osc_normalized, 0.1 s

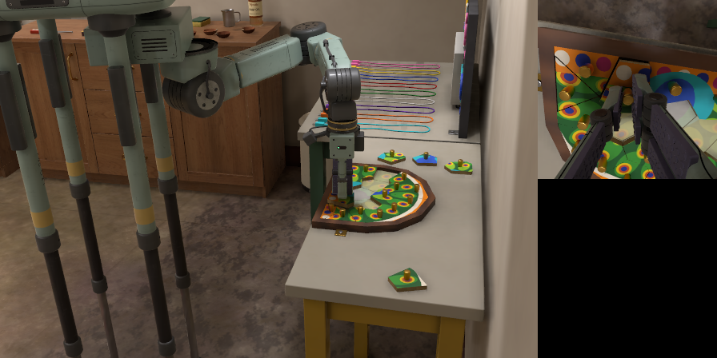R 558 -135 50, 0 0 -100, 11 99 0, 10. Base. Camera 447 -1404 707, -4 90 -44, 100 2 -5

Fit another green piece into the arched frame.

[-0.003, 0.001, -0.014, 0.000, 0.000, 0.000, 1.00, 0.000, 0.000, 0.000]
